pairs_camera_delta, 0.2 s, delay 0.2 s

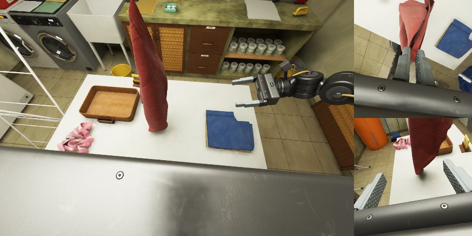R 230 -96 495, -95 7 30, 8 -88 47, 96. L -112 -299 313, 0 47 88, 99 -14 8, 11. Base. Head 5 62. Camera 816, 0 -47 -88

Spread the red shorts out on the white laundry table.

R: position x=-1 y=-6 z=-6 rotation rx=+0.3 ry=-2.3 rz=+1.2 grip=-1 | L: position x=+1 y=-2 z=-6 rotation rx=+0.0 ry=+7.8 rz=+14.7 grip=-6 | base forward=+0 left=+0 turn_left=+0.0 | head pan=-0.1 tilt=+0.0
